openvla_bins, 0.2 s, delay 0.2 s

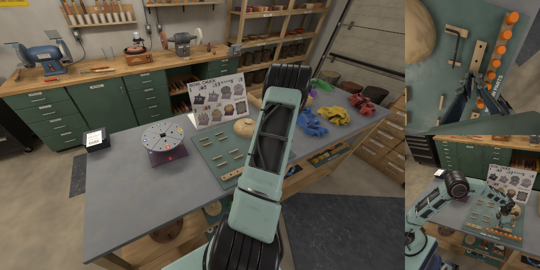R 325 75 896, 0 73 68, 84 37 -40, 8. Base. Camera 716, 0 -73 -68

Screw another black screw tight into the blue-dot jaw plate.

126 115 115 128 125 126 0 128 128 128
